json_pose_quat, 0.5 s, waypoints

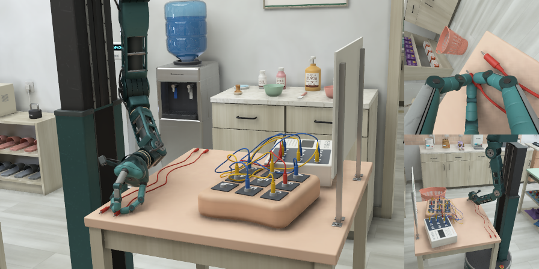R 159 -300 16, 3 -77 -64, -2 64 -77, 6, tips 0 -9 148, 11 6 149, -11 6 149. Base. Camera 910 -1449 552, -39 89 -24, 92 39 -4
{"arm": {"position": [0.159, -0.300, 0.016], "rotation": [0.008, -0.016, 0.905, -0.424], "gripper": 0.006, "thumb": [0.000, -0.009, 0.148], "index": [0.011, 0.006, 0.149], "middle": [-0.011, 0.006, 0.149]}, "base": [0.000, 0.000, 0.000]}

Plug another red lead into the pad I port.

{"arm": {"position": [0.158, -0.301, 0.044], "rotation": [0.023, -0.053, 0.905, -0.422], "gripper": 0.000, "thumb": [0.000, -0.008, 0.148], "index": [0.005, 0.003, 0.146], "middle": [-0.005, 0.003, 0.147]}}
